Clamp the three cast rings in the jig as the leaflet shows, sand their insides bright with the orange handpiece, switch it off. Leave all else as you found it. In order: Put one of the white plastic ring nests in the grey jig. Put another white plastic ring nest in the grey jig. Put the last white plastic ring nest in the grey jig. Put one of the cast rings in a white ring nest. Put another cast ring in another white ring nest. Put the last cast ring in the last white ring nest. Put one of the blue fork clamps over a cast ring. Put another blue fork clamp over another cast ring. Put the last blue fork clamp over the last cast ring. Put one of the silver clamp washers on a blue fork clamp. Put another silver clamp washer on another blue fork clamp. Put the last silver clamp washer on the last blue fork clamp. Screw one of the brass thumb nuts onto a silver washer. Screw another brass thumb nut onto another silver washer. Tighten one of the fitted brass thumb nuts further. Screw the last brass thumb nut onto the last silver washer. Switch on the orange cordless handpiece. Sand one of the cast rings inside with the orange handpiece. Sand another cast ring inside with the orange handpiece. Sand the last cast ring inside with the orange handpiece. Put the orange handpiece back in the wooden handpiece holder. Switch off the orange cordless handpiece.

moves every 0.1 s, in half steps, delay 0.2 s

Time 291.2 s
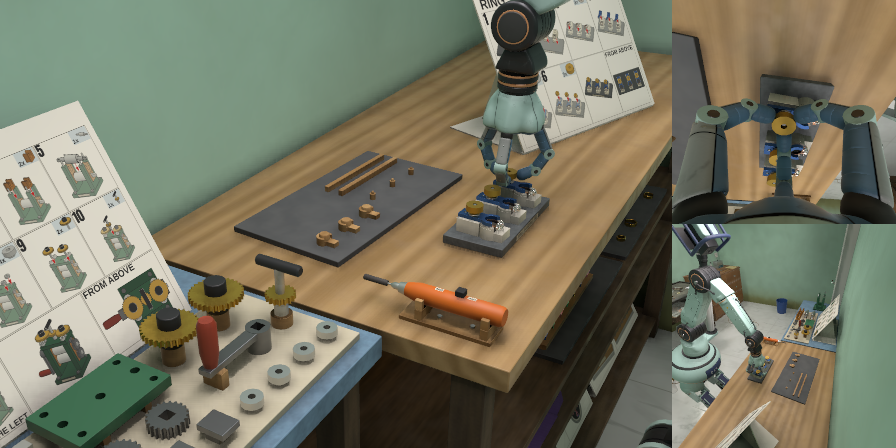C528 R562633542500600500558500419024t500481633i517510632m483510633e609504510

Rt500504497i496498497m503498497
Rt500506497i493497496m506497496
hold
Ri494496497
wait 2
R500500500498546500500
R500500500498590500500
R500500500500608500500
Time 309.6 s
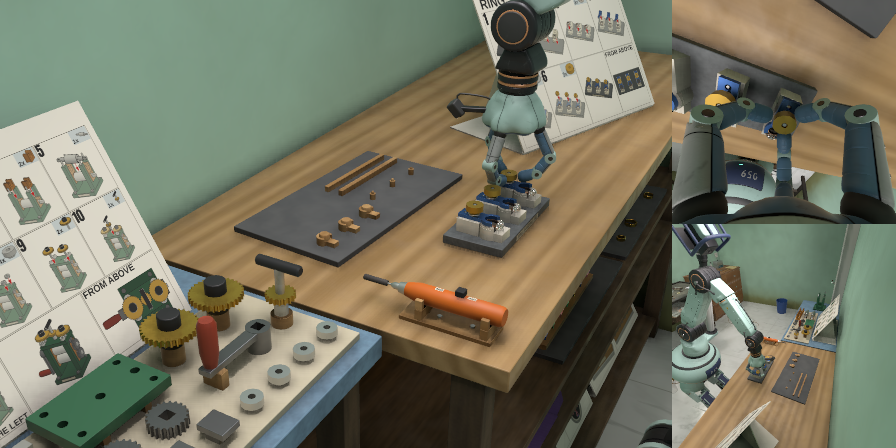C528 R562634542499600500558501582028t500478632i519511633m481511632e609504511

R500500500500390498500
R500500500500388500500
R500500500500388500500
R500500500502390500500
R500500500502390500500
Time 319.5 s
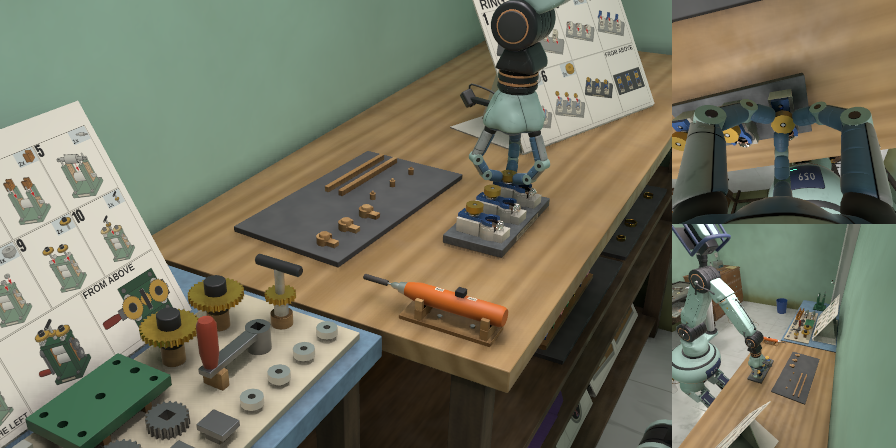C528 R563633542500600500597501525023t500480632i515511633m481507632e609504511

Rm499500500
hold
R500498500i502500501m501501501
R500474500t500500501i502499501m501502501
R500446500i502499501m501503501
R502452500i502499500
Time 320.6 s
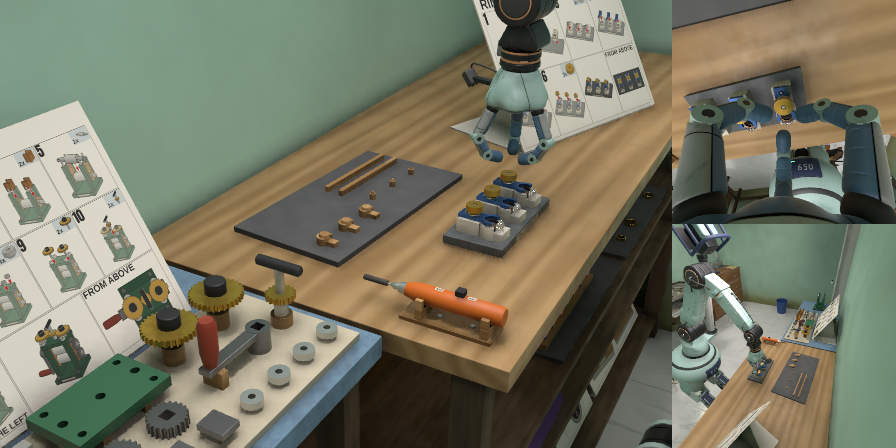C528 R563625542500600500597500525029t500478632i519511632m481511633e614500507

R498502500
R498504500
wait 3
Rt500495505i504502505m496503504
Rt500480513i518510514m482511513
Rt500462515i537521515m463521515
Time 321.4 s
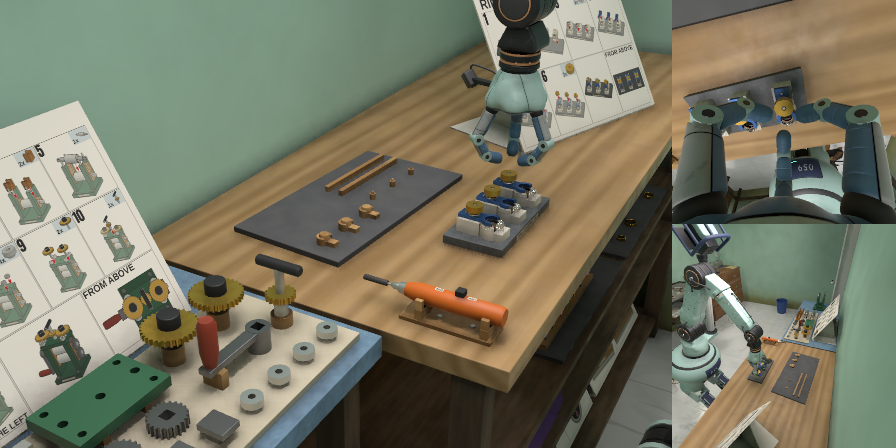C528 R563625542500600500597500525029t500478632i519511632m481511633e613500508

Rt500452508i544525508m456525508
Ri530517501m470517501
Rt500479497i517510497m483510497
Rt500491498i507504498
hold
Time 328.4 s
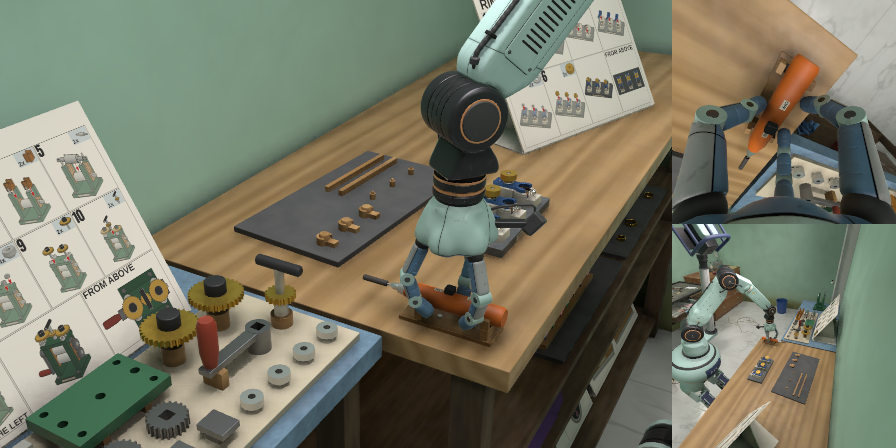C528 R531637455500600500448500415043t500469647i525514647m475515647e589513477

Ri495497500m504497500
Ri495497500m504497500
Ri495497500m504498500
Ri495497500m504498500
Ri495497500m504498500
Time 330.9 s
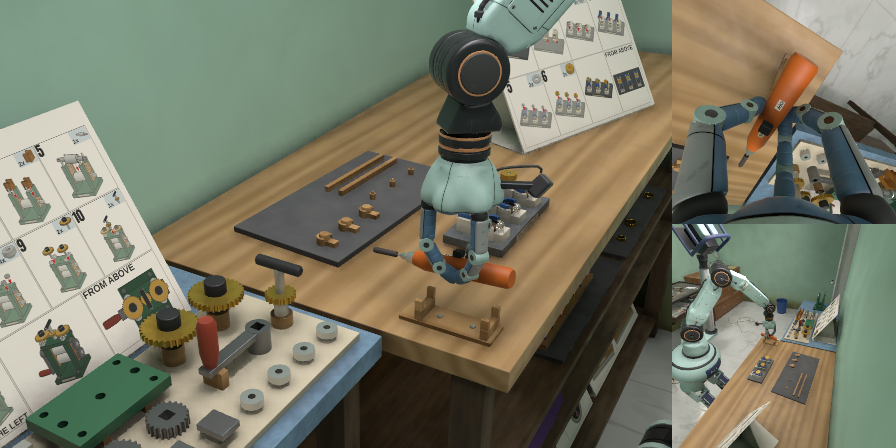C528 R533625461500599488439490421013t500469646i506504643m496504645e597506484

R540446598445544496500
R540448598443546496500
R542450596443546496500
R544452596443546496500
R544454598443546496500
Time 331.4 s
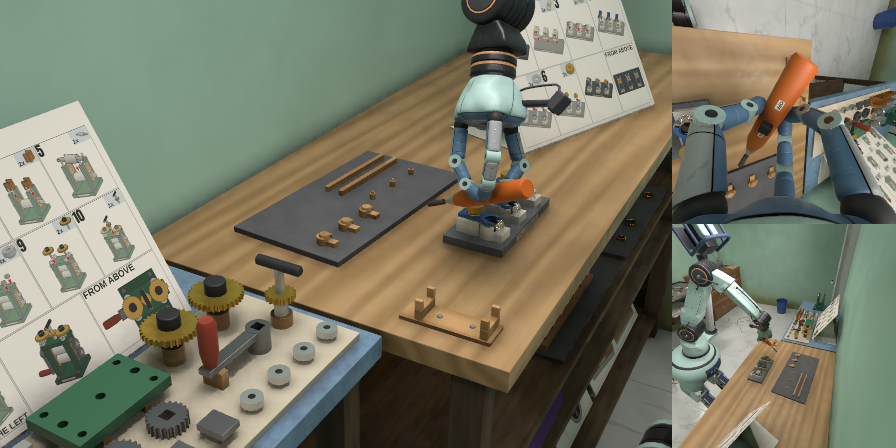C528 R544610486488581443414463465013t500469646i506504643m496504645e612499501

R544460598443546496500
R547466600441548494500
R546482598439548494500
R549496599437550497500
R549512601435550497500
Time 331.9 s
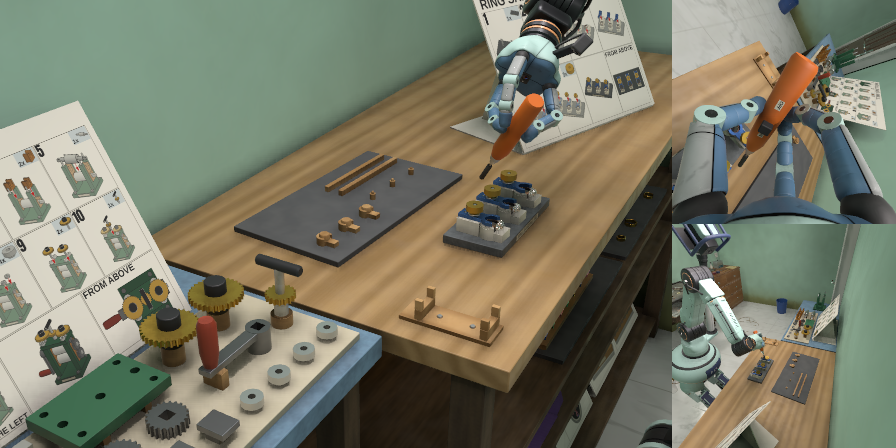C528 R554596512458544421411463527013t500469646i506504643m496504645e616503517

R546524596439546496500
R536528573451536497500
R525526546468526497500
R512516521484512498500
R503506506494504499500
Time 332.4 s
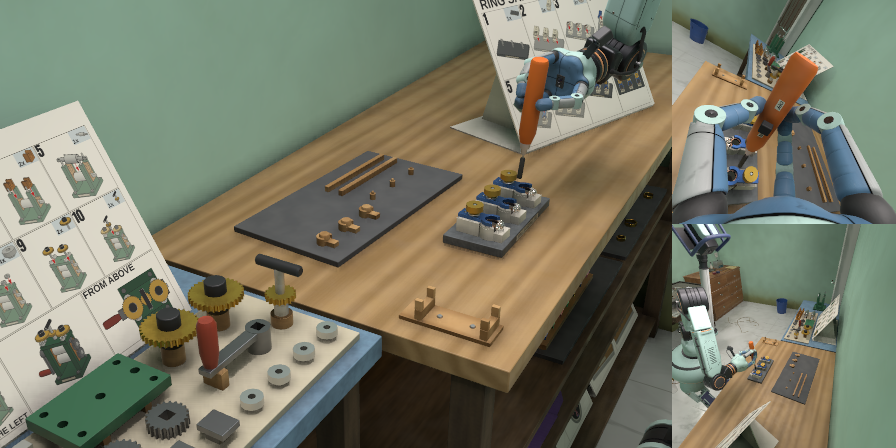C528 R565597536427507432431491572013t500469646i506504643m496504645e619517542

hold
hold
hold
hold
hold
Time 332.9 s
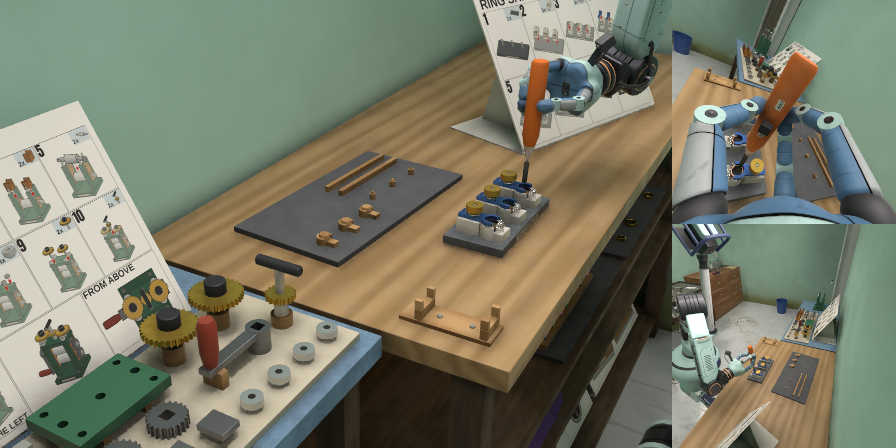C528 R567600541422500438438500578013t500469646i506504643m496504645e620520545

hold
hold
hold
hold
hold
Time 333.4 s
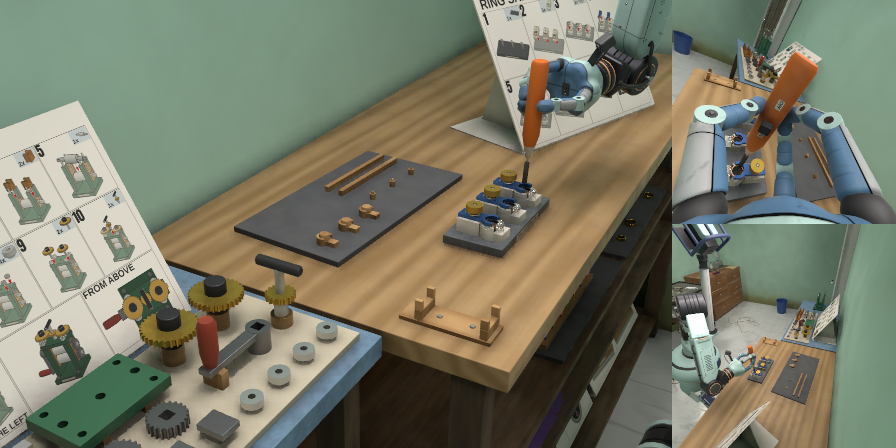C528 R567600541422500438438500578013t500469646i506504643m496504645e620520545

hold
hold
hold
hold
hold
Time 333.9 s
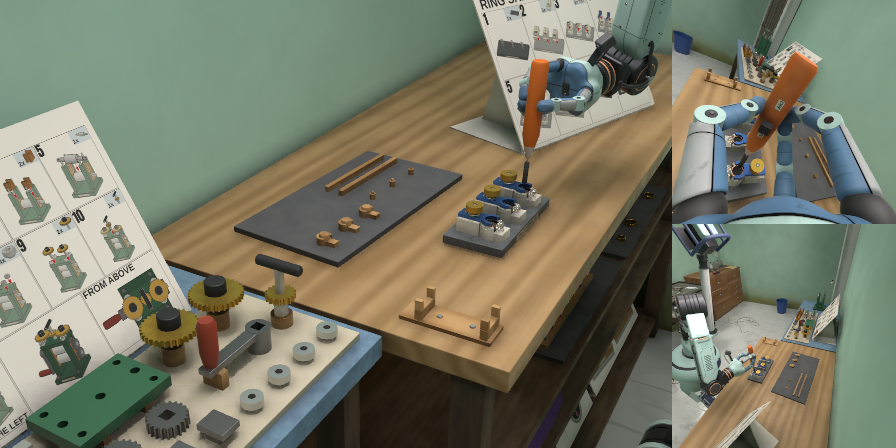C528 R567600541422500438438500578013t500469646i506504643m496504645e620520545

hold
hold
hold
hold
hold
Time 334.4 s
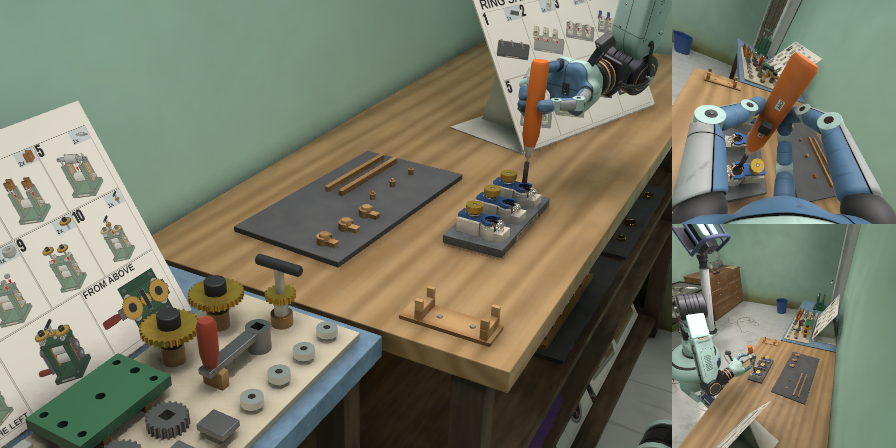C528 R567600541422500438438500578013t500469646i506504643m496504645e620520545

hold
hold
hold
hold
R498500498504500496500
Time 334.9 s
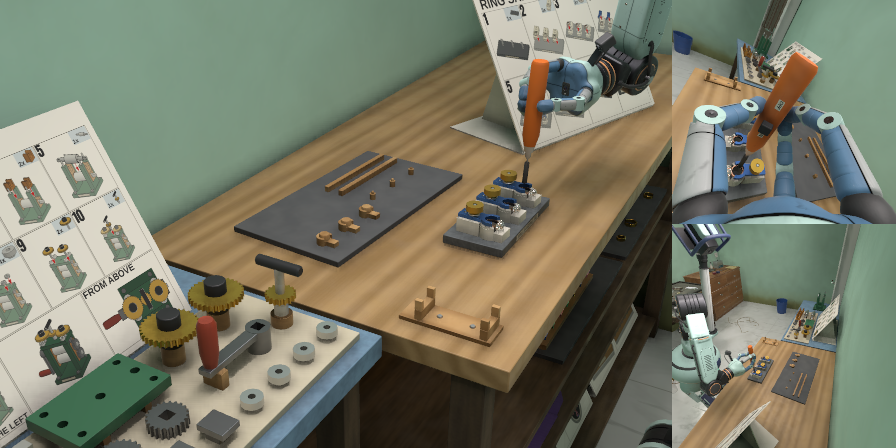C528 R567600541422500438438500578013t500469646i506504643m496504645e620520545

R494504497505500491500
R494516497503498494500
R498524498500498496500
R500522502493500493500
R498514504487502489500
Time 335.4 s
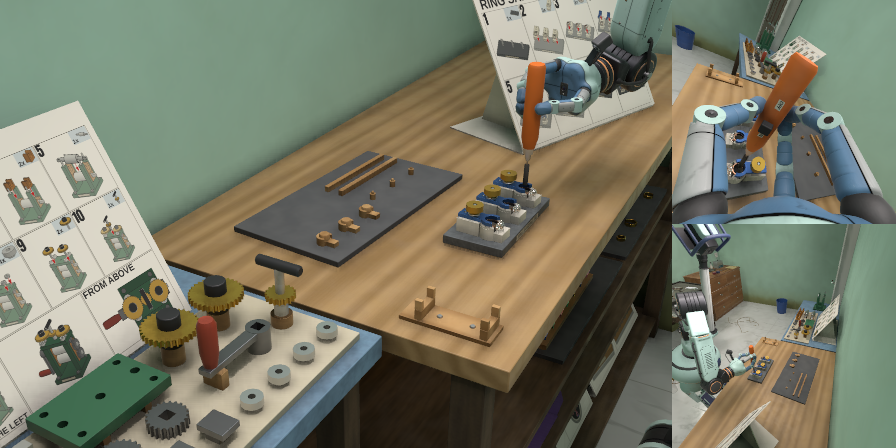C528 R566601540422505437437500578013t500469646i506504643m496504645e620519544

R498506502487500489500
R498502500489500489500
Ri469482470
R500500500500500496500
R500500500502500496500
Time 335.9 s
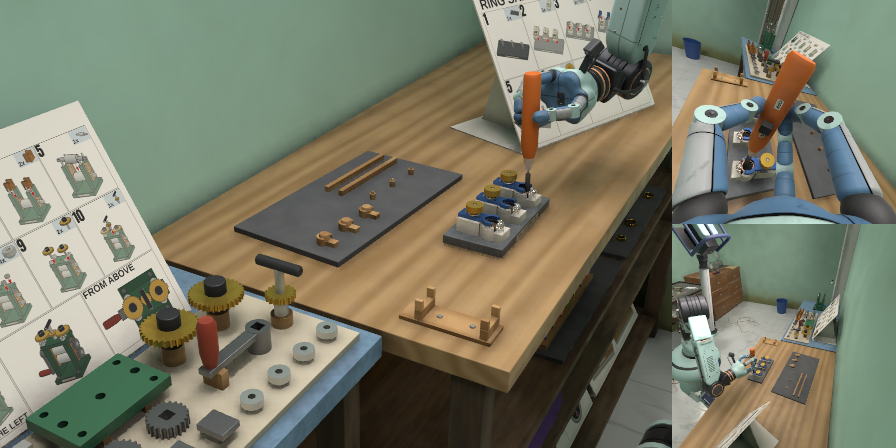C528 R566605541423505437437511577013t500469646i506503643m497504645e619521546

R500498500502500496500
R502498500504500496500
R502498498504500496500
R500498498502500496500
R500500498502500496500
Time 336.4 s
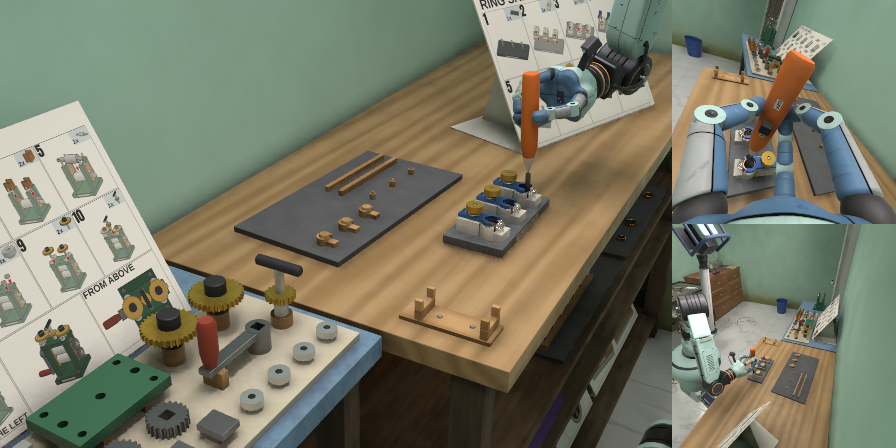C528 R565605541423509437438513577013t500469646i506503643m497504644e619520545

R500500500
R500498500502500498500
R500498500504500498500
hold
R502500500502498498500
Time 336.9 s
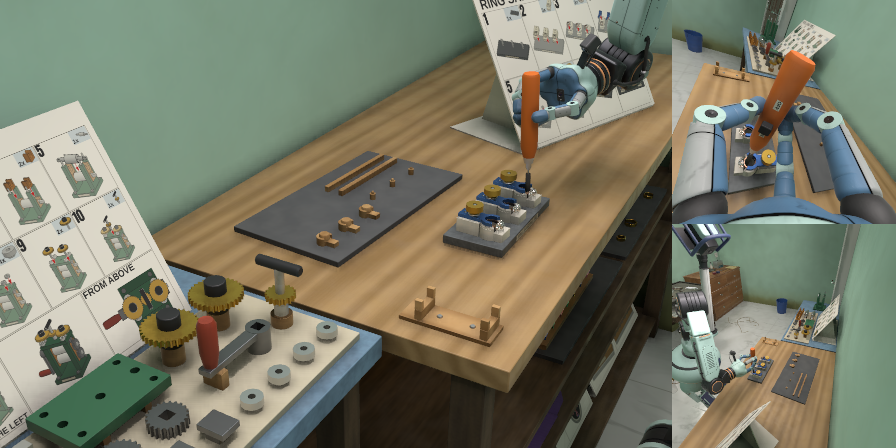C528 R565605541423512437439513578013t500469646i506503643m497504644e620518543

R502500500502498496500
R500498500502500496500
hold
R500500498502500498500
hold
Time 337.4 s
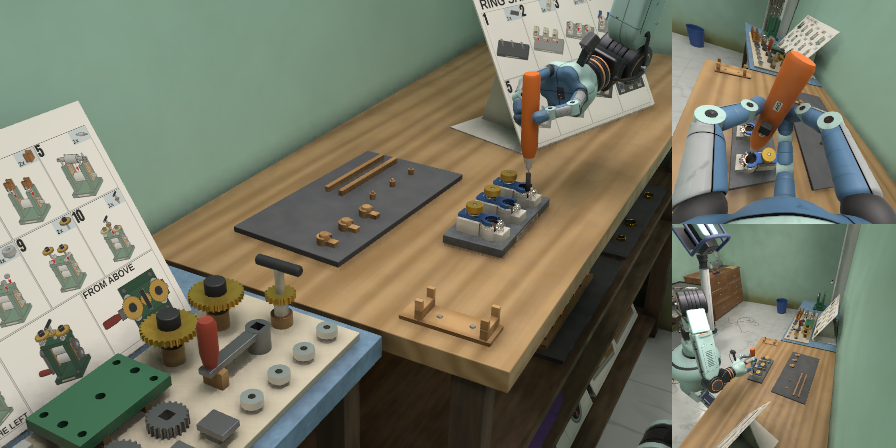C528 R565605541424515437438512578012t500469646i506503643m497504644e620517542

R500498500502500498500
R500498500502500498500
R502498500502500498500
R502498500502500498500
R500500500502500498500
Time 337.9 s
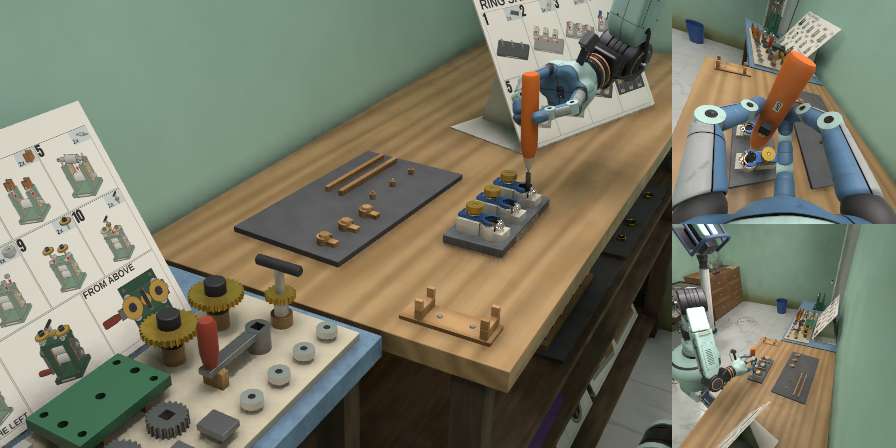C528 R565605540424518437438512578012t500469646i506503643m497504644e620516541

R500500500502500498500
hold
R502498500502500500500
hold
R500500500502500498500
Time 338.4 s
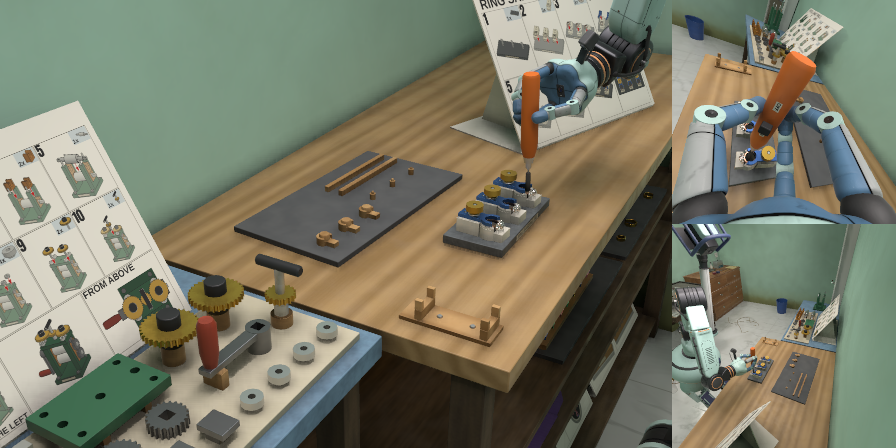C528 R565605540424520438439511578012t500469646i506503643m497504644e620515540

R500500500504498498500
hold
hold
R500498500502500498500
hold
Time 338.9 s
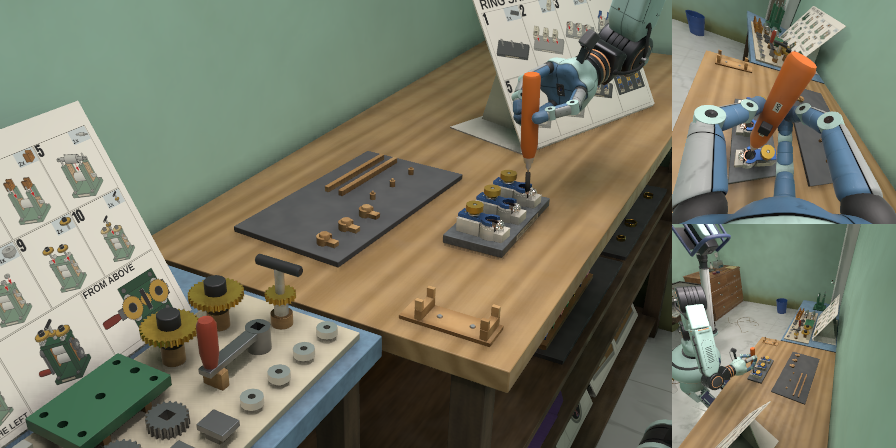C528 R565605540425521438438509578012t500469646i506503643m497504645e620514539

R500500498502500500500
R502500500502500500500
hold
R500498500502500498500
hold
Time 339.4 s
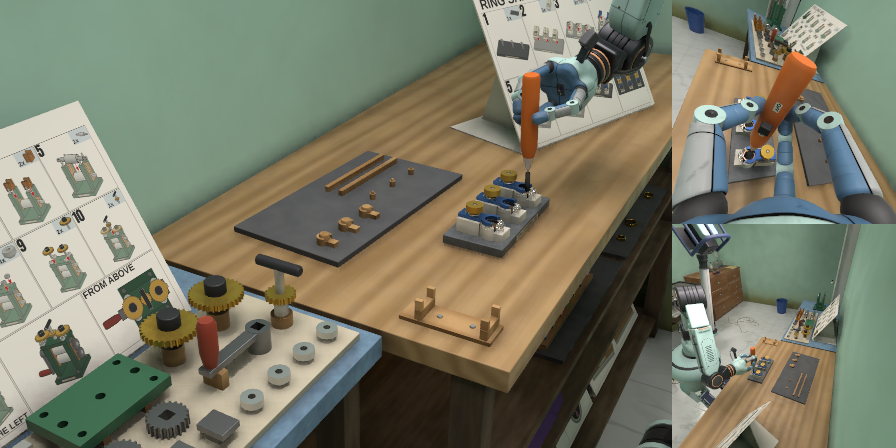C528 R565605540425523438438508578012t500469646i506503643m497504645e621514539

R500500500502500500500
R502500500502500500500
hold
hold
hold
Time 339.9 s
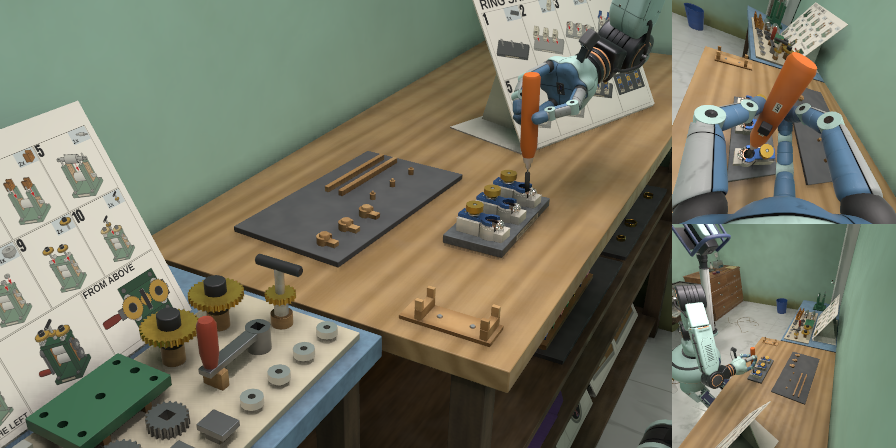C528 R565605540425524438438507578012t500469646i506503643m496504645e621513538

hold
hold
R500498500502500500500
R500496500
hold
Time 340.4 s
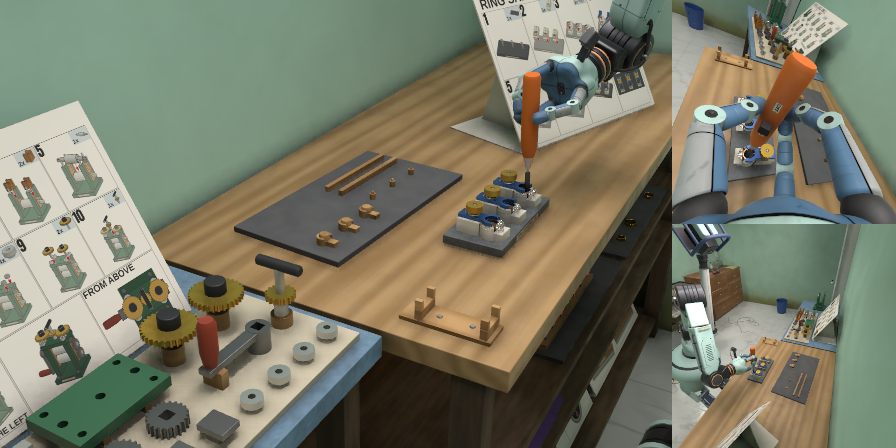C528 R565605540425524438438507578012t500469646i506503643m497504645e621513538

R502498500502500500500
hold
R500498500502500500500
hold
R500498500502498500500
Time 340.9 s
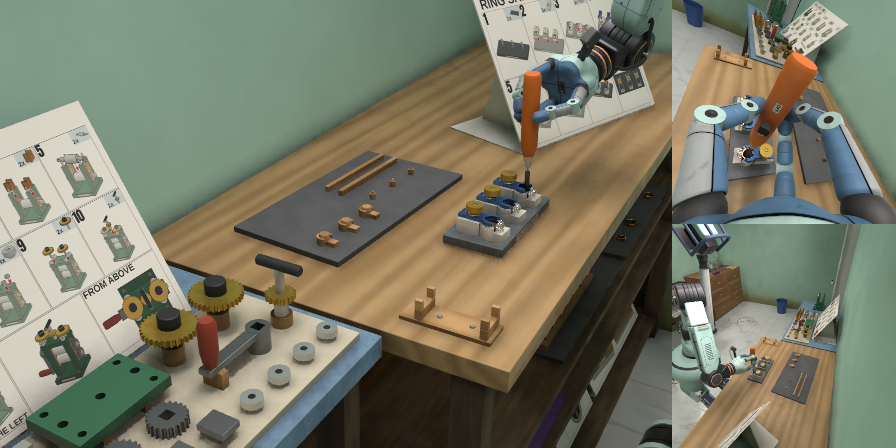C528 R565604540425524439438505578012t500469646i506503643m496504645e621512537

hold
R502500500504500500500
hold
hold
R500498500502500500500
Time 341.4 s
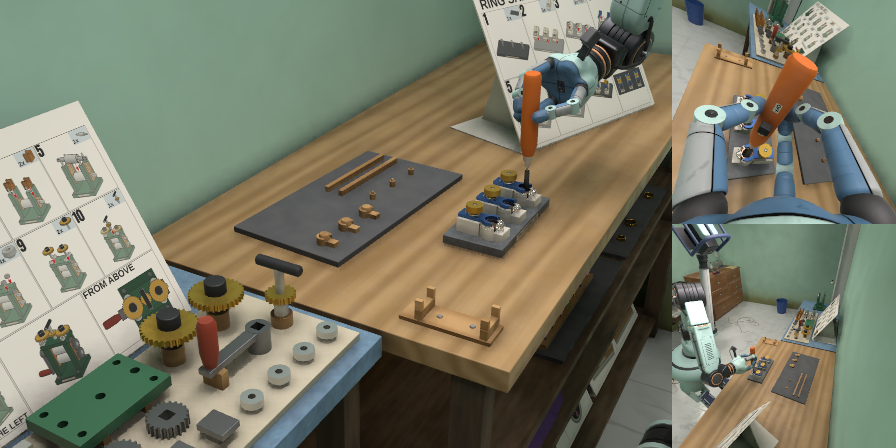C528 R565604540425525439438504578012t500469646i506503643m496504645e621512537

hold
R500500500502500500500
hold
R502500502502500500500
hold
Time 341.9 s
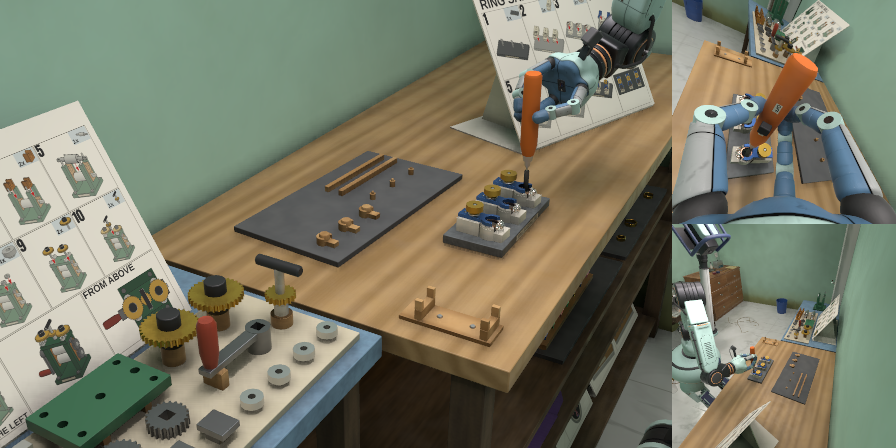C528 R565604540425526439438502578012t500469646i506503643m496504645e621511536

R500498500502498502500
hold
R500500500502500500500
R502500500502500500500
R502500500502500502500
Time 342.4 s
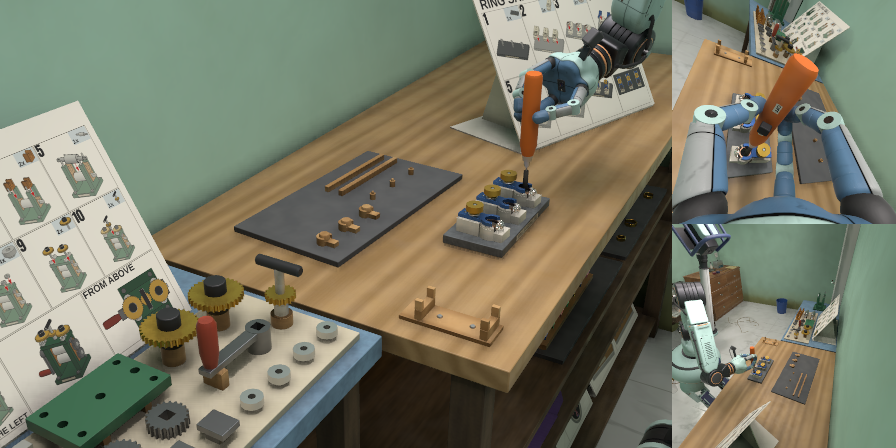C528 R565604540425526439437501578012t500469646i506503643m496504645e621512536

R500500502502500502500
hold
R500498500502500502500
R502498500
hold
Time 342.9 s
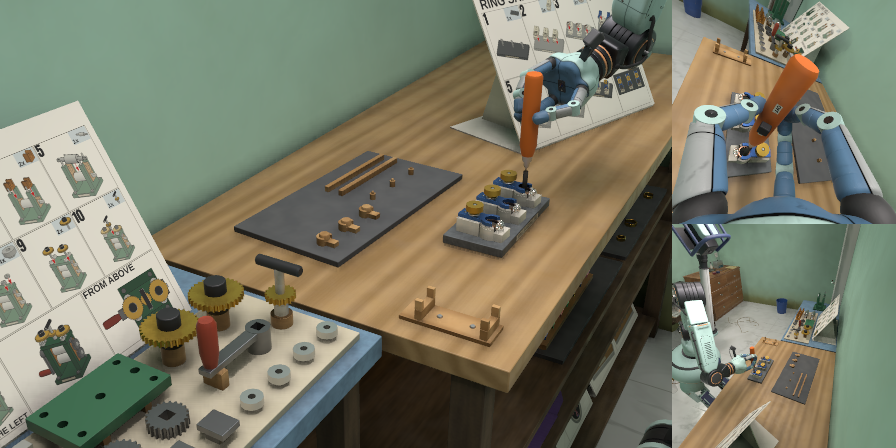C528 R565604540425526440437499578012t500469646i505503643m496503645e621512536

R500500502502500502500
R500500500
R500500500502500502500
hold
R502498502502498502500
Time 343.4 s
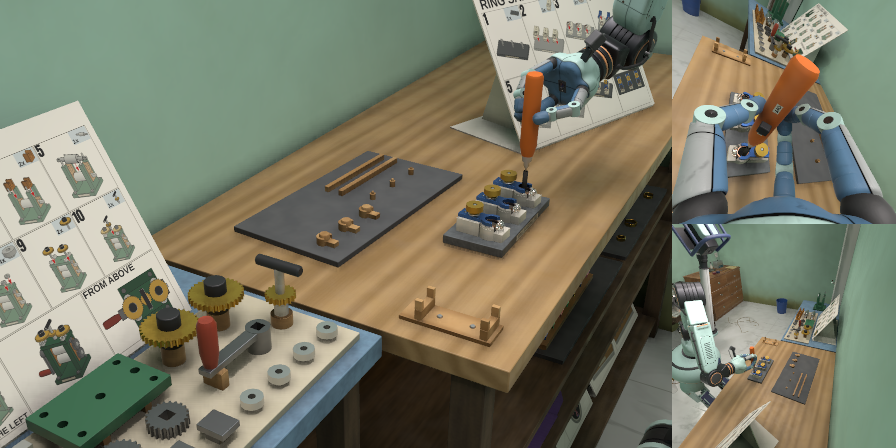C528 R565604540424525440437497578012t500469646i505503643m496503645e621512536

hold
R500500500502500502500
R500500500
R500500500500500504500
hold
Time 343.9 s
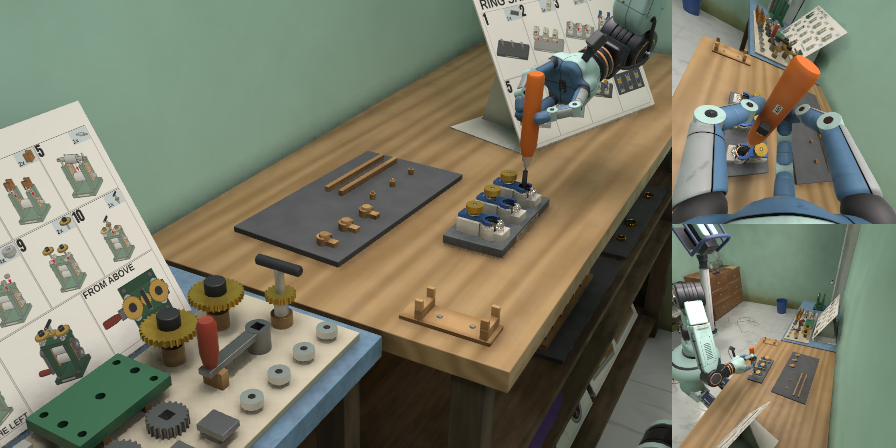C528 R565604540424524440437495577012t500469646i505503643m496503645e621512537

hold
R502498502502500502500
R502498502502500504500
hold
R500500500500500502500
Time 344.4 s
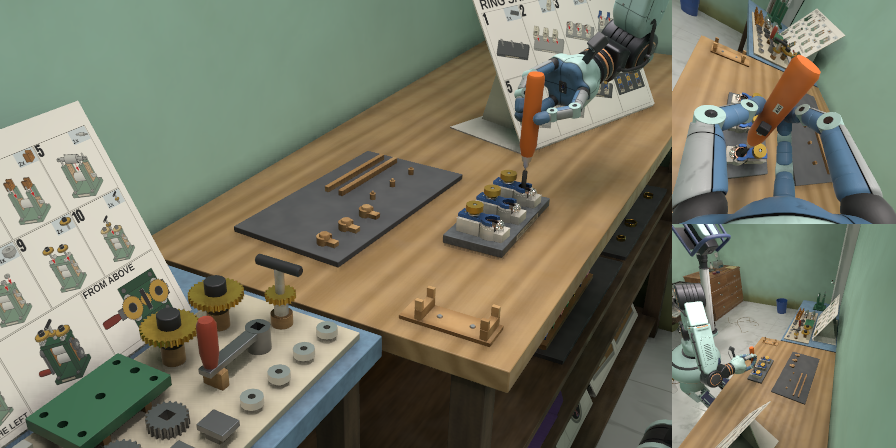C528 R566604540424523440437494577012t500469646i505503643m496503645e621512537

R500500500500498504500
R500500500500498504500
R500500500500500504500
hold
R502500502500500504500
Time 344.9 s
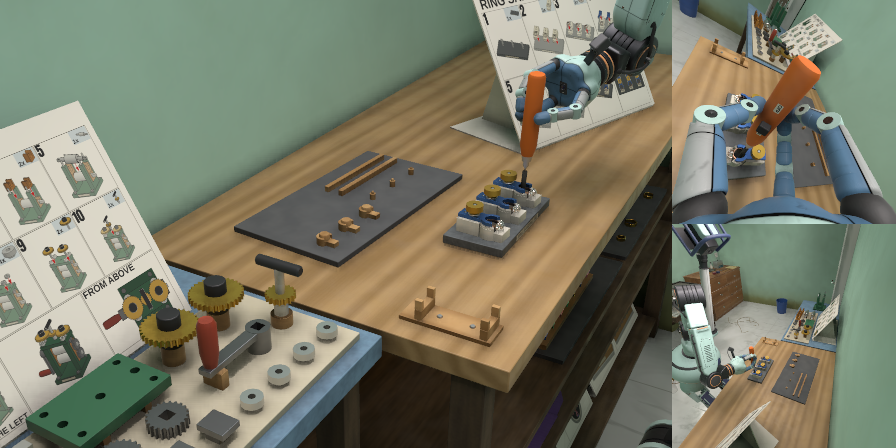C528 R566603540423520439437492577012t500469646i505503643m495503645e621513539

hold
hold
hold
hold
hold
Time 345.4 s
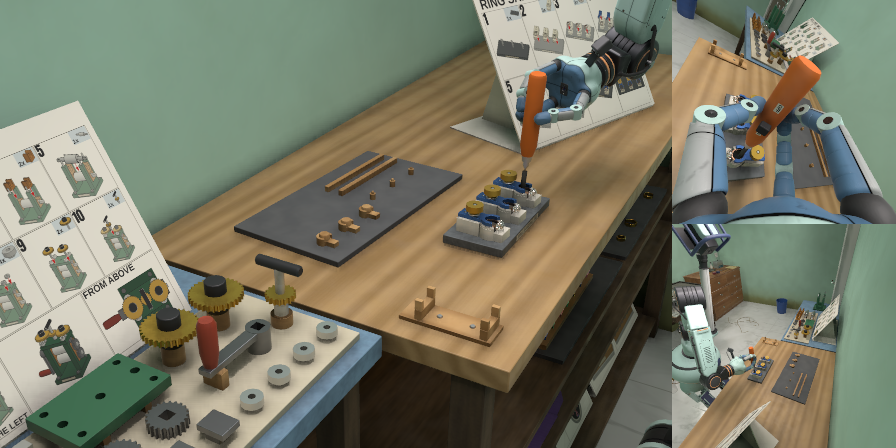C528 R566603540423518439437491577012t500469646i504503643m495503645e621514539

hold
R500498500500500502500
R500498500500500504500
R500500500500500504500
R500500502500498504500
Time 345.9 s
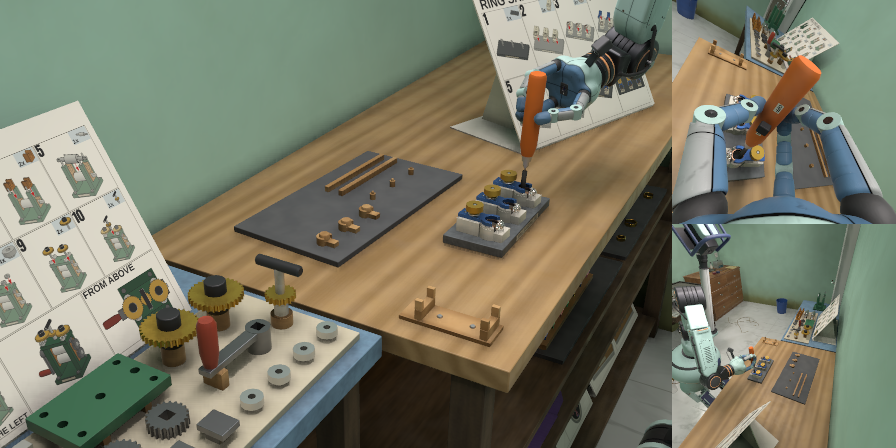C528 R566603540423518439437491577012t500469646i504503643m495503645e621514540

R500500502498498504500
R500500500498500504500
R500500500499500506500
R502500500
R500500502500500504500
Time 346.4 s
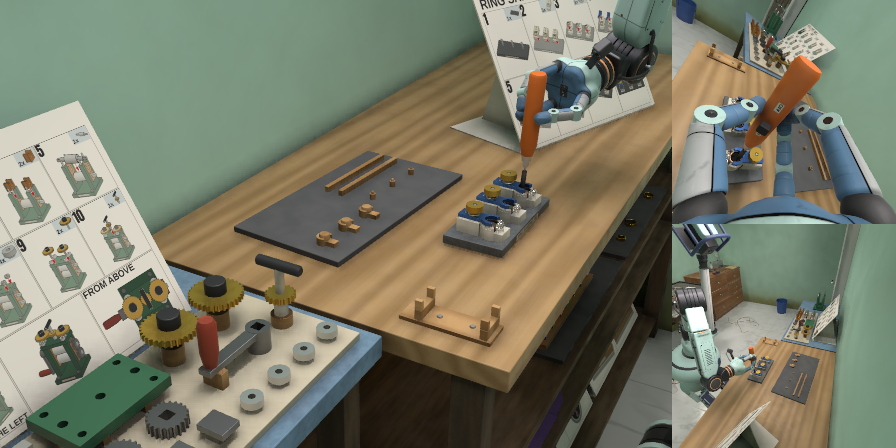C528 R566603540422514438437489577012t500469646i504504643m495503645e621516541

R500500500498500504500
R500502500498500504500
R500502502499500506500
R500500502499500506500
R500500500498500504500
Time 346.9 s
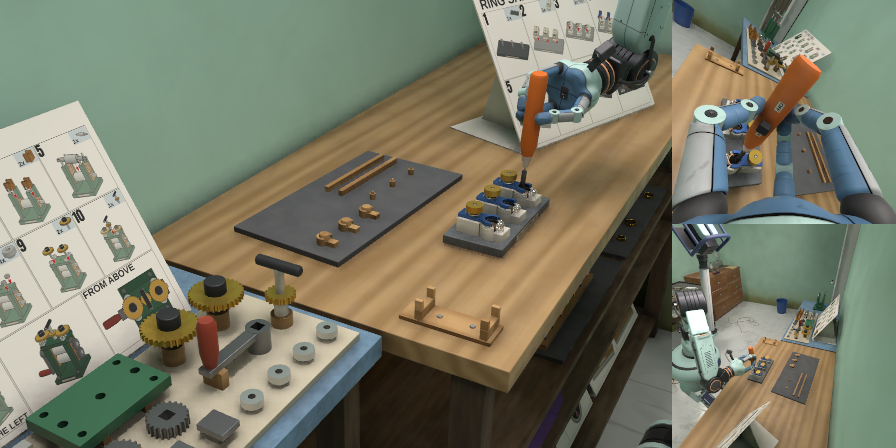C528 R566603540422510438437488577012t500469646i504504643m495503645e620518543

R500500500498500504500
R500500502496500504500
R500500502496500504500
R500500500496498504500
R500500500498498504500
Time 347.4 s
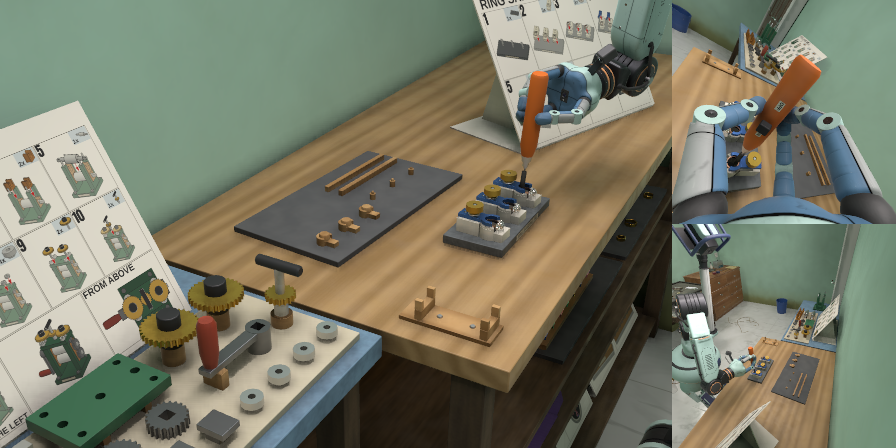C528 R566603540422505438438488577012t500469646i504504643m495503645e620520545

R500500500498500504500
R500500500496500504500
R500500502496500504500
R498500502496500504500
hold
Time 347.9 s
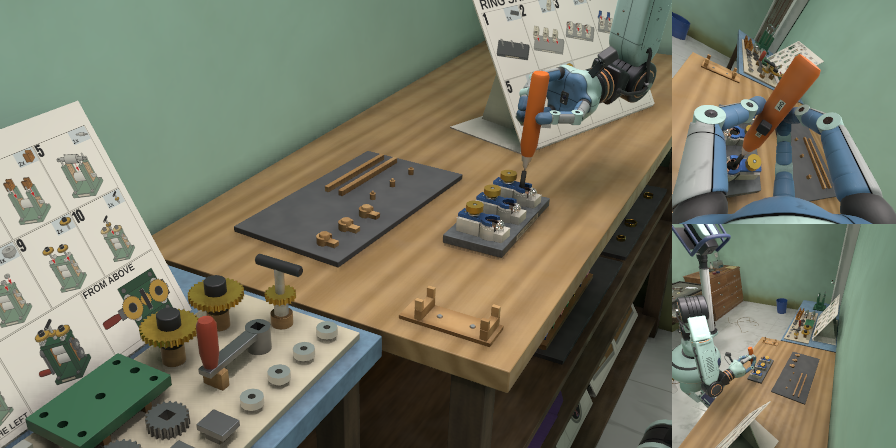C528 R566603540422501437438488577012t500469646i504504643m495503645e619522547

R500502500498500504500
R500502500496500504500
hold
R500500500496500502500
hold
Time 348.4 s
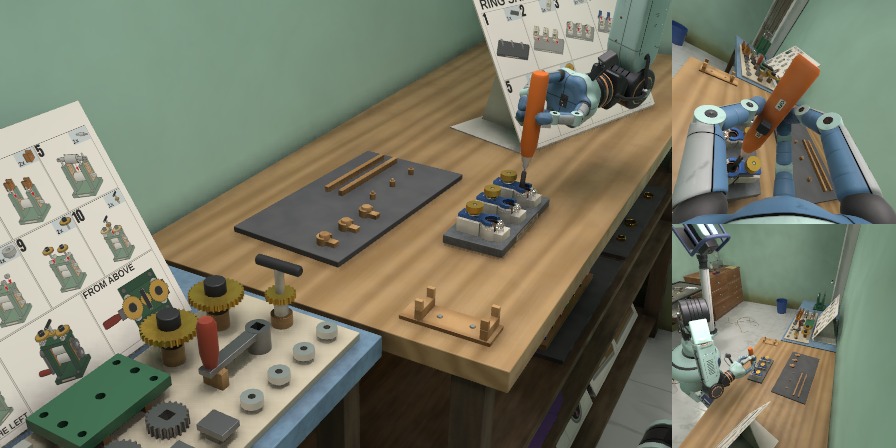C528 R566604540422496437438489578012t500469646i504504643m495503645e618524549

R500500500496500502500
R500500500496500504500
hold
R498500500498500502500
R498500500496498502500
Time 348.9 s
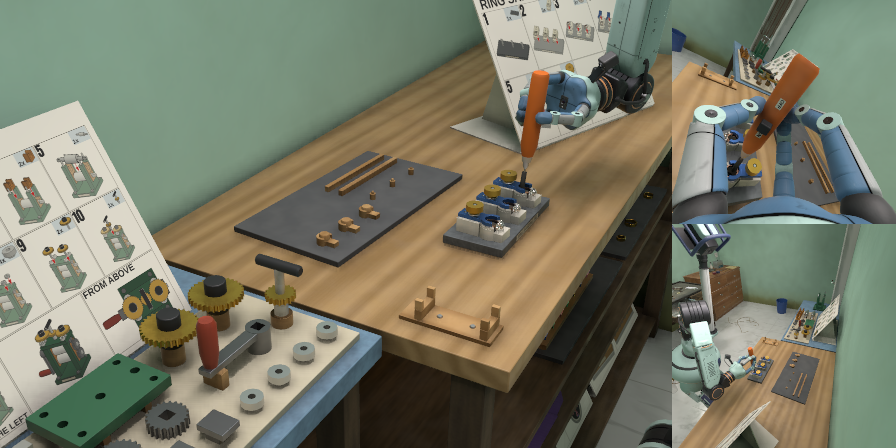C528 R567604540422493438438491578012t500469646i504504643m495503645e618526550

hold
R500500502496500502500
hold
R500500500496500500500
hold
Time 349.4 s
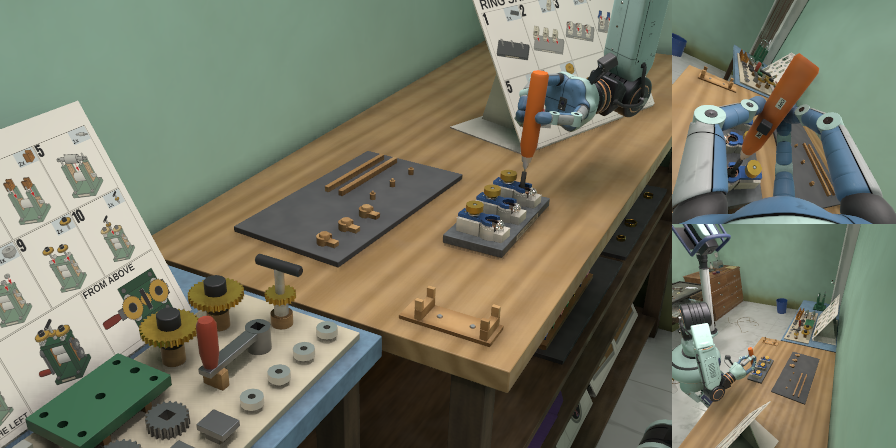C528 R566604540423490437438492578012t500469646i504504643m495503645e618528551

R498500500498500502500
R500500500496500502500
R500500500
R500500500498500500500
R498500500498500500500
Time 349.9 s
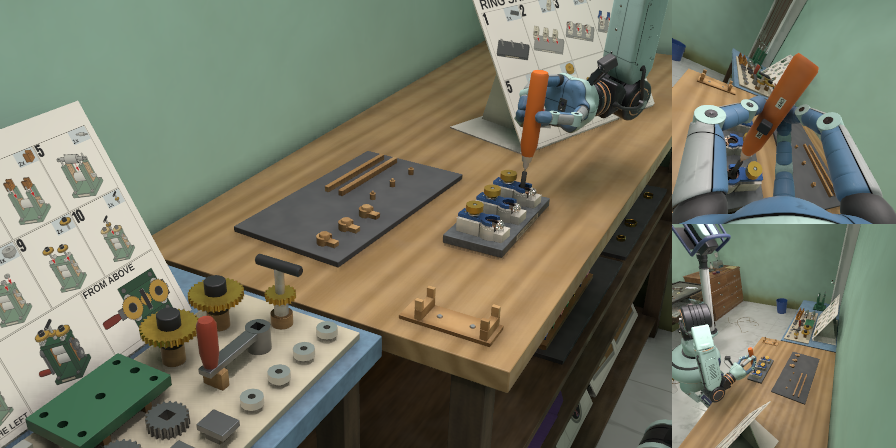C528 R566604541423488437438494578012t500469646i505504643m495503645e617529552

R498500500496500500500
hold
hold
R500500500498500502500
hold
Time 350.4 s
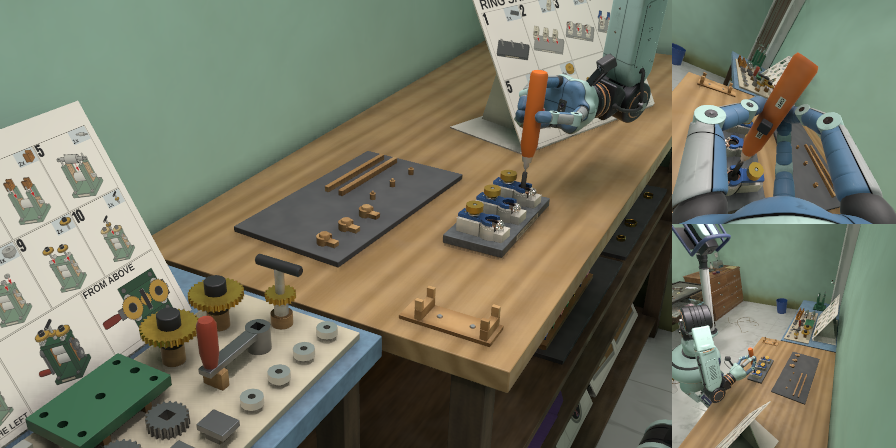C528 R566604541423487438437496578012t500469646i505504643m495503645e617529552

hold
hold
hold
R500500498498500500500
hold
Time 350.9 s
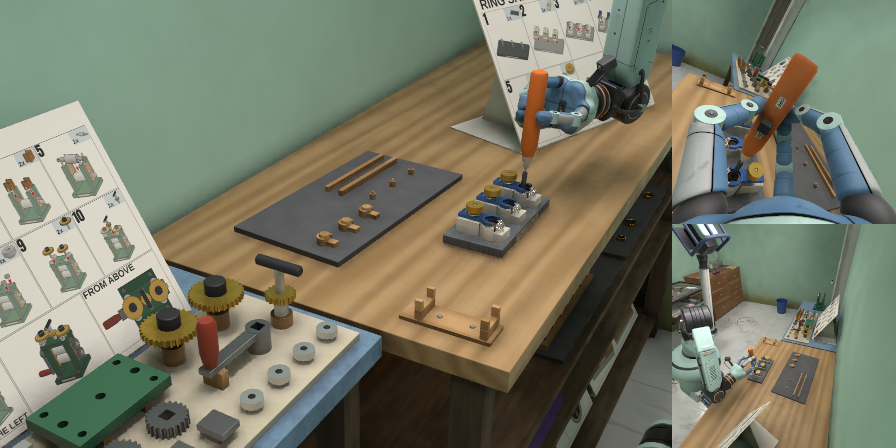C528 R566604541423486438437496578012t500469646i505504643m495503645e617530553

R500500500498500500500
R500500500498500500500
R498500500496500500500
hold
R500500500498500500500
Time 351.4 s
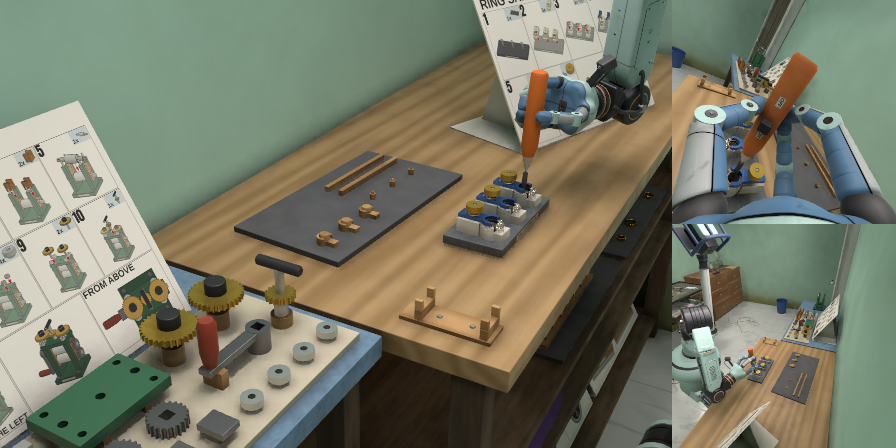C528 R567604541423486438437497578012t500469646i505504643m496503645e617530553

R500500500498500498500
hold
R500500498498500500500
R500500498496500500500
hold
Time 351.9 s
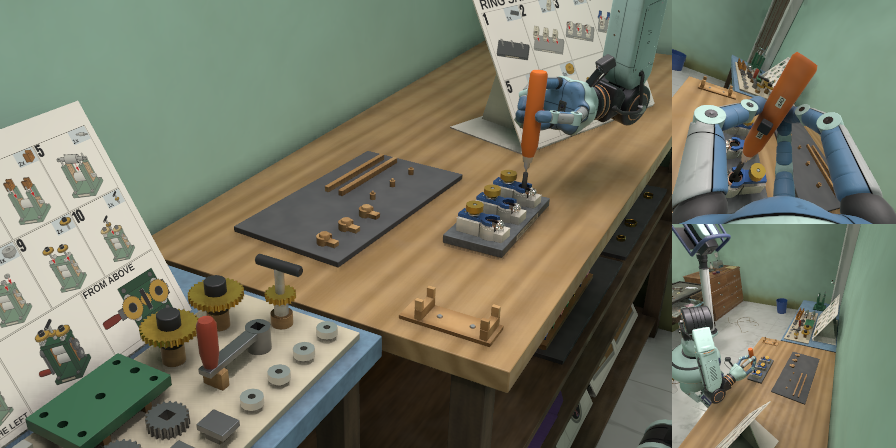C528 R566604541423485438437499578012t500469646i505504643m496503645e617530553

R498500500498500498500
hold
R500498500498500500500
R500498500498500500500
R500500500498500498500
